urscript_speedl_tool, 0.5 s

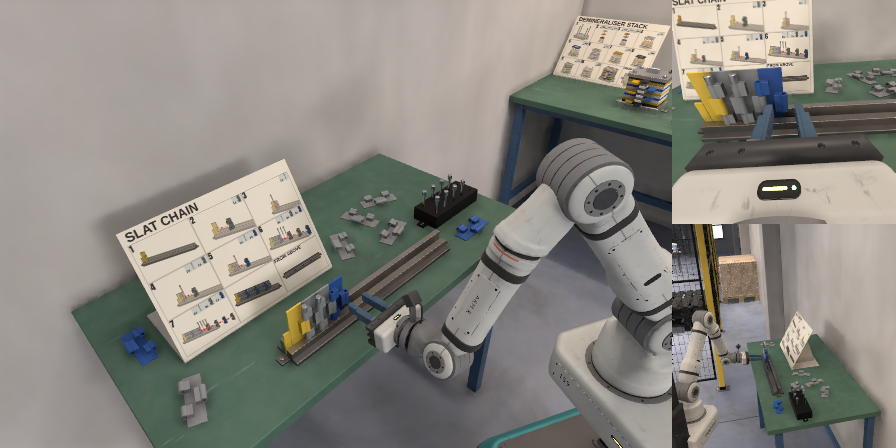R 8 705 689, -67 13 73, 74 -3 68, 30. Base. Camera 782, -4 58 81, 100 6 0

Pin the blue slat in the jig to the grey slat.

speedl(in_tool([0.175, 0.187, 0.021, -0.72, -0.23, -0.35]), a=5)
rq_move(186)
set_base([0.000, 0.000, 0.000])
